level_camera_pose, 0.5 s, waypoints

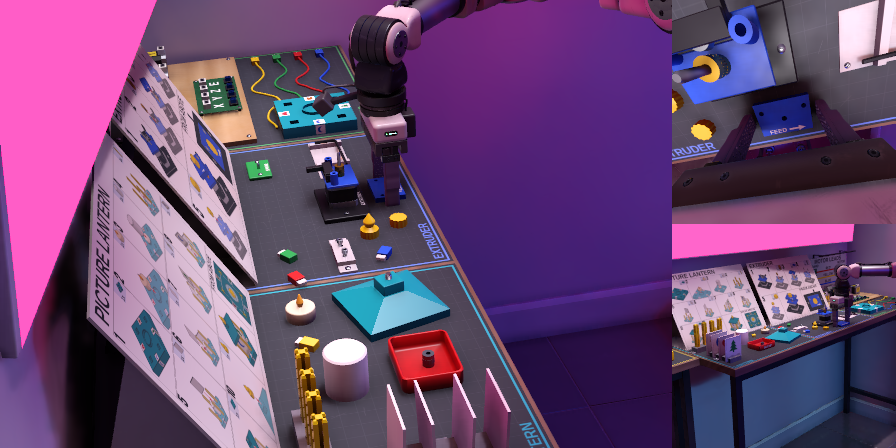R 24 751 1479, 0 100 0, -17 0 99, 78. Camera 763, -3 48 88, 100 7 0
R506688620500600500483500599078

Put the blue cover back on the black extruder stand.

R506688620500600500484500599053
